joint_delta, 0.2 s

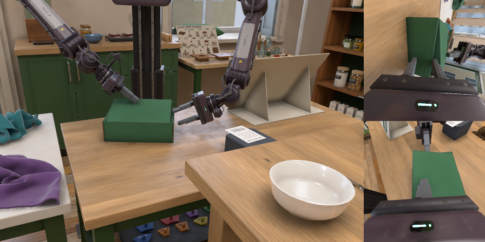R joints 65 41 -123 98 -4 9 -134, 351 -2 121, 0 77 -64, 100 1 0, 0. L joints 46 47 -116 66 10 53 -52, 369 162 63, 0 -92 -39, -1 -39 92, 41. Torso joints 901. Base. Camera 1432 162 484, -92 1 -38, 0 100 3

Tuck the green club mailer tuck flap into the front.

R473483498465517508490500 L522526483538486478492498 B500500500
